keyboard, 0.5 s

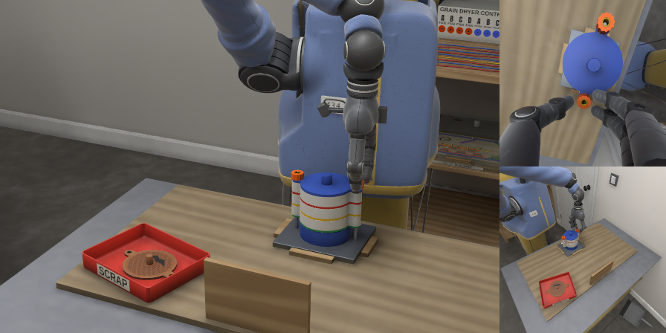R 214 699 1503, 0 100 0, 24 0 97, 31, tips 0 -27 177, 15 26 178, -15 26 178. Base. Camera 874, 0 41 91, 100 1 0

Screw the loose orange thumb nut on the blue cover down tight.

> d2 f1 w1 q53
